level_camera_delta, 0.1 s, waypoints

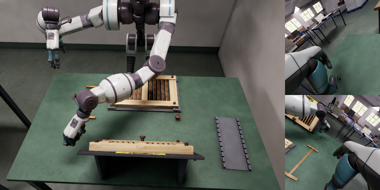R -501 777 949, 0 100 0, -4 0 -100, 119, tips 21 -14 152, 30 130 154, 6 130 155. L -349 956 500, -2 100 -4, 53 4 85, 13, tips 24 -34 133, 26 -82 135, 9 -54 93. Base. Camera 1055, 0 76 65, 100 0 0

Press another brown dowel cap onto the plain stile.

R500499501500500499500t500500500i500500500m500500500 L499499502500501500501t500500500i500500500m500500499 B529501500
